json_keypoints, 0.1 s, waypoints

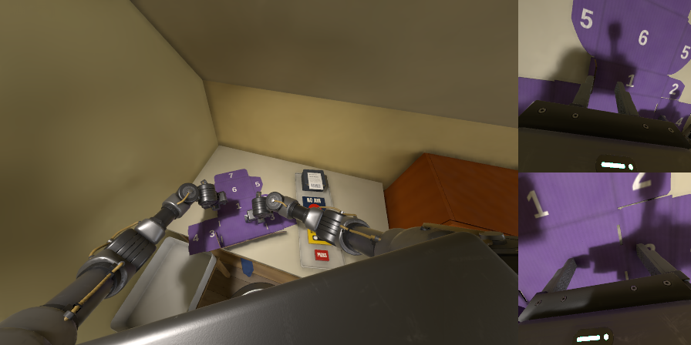R 494 -104 17, 22 1 -98, 4 -100 0, 109. L 581 78 92, 31 -10 -95, 4 -99 11, 40. Base. Camera 118 -18 875, 61 -15 -78, -24 -97 0
{"right": {"points": [467.7, -104.8, 133.6, 491.3, -38.8, 16.6, 496.8, -168.2, 16.5]}, "left": {"points": [544.0, 89.1, 205.6, 582.3, 48.1, 95.5, 579.8, 107.1, 88.7]}, "base": [0.0, 0.0, 0.000]}

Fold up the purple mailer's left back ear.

{"right": {"points": [466.7, -106.4, 124.0, 488.7, -39.8, 7.0, 494.7, -169.3, 6.2]}, "left": {"points": [546.6, 66.2, 183.0, 584.1, 24.3, 72.8, 581.1, 83.8, 65.5]}}
